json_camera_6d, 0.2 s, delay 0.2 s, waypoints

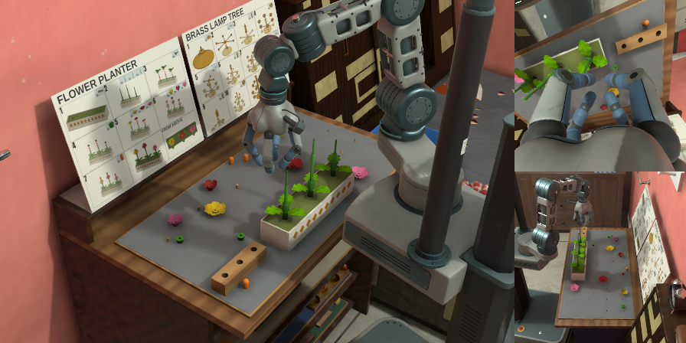R 33 -25 1536, -1 83 56, -98 -11 15, 30, tips 0 -24 158, 24 0 158, 0 25 157, -24 0 157. Camera 1089, 1 -82 -57
{"arm": {"position": [0.033, -0.025, 1.536], "rotation": [-0.186, 0.553, -0.812, -0.983, -0.110, 0.150], "gripper": 0.030, "thumb": [0.000, -0.024, 0.158], "index": [0.024, 0.000, 0.158], "middle": [0.000, 0.025, 0.157], "ring": [-0.024, 0.000, 0.157]}}

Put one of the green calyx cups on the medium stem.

{"arm": {"position": [-0.015, 0.033, 1.571], "rotation": [-0.411, 0.511, -0.755, -0.912, -0.238, 0.335], "gripper": 0.030, "thumb": [0.000, -0.024, 0.158], "index": [0.025, 0.000, 0.158], "middle": [0.000, 0.025, 0.157], "ring": [-0.025, 0.000, 0.157]}}
